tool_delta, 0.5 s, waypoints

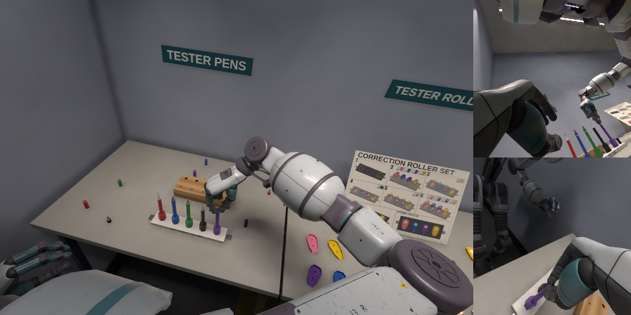R -12 608 516, -6 100 -1, -98 -6 -18, 0, tips 22 44 153, 24 70 155, 9 56 78. L -418 632 324, 74 26 62, -20 96 -17, 30, tips 22 -33 154, 30 -83 155, 6 -84 154. Base. Camera 1598, 5 60 80, 100 -8 0

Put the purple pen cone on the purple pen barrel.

R501499500501495587501t501507498i501493498m500500500 L501500500500500500501t500500500i500500500m500500500 B500500500
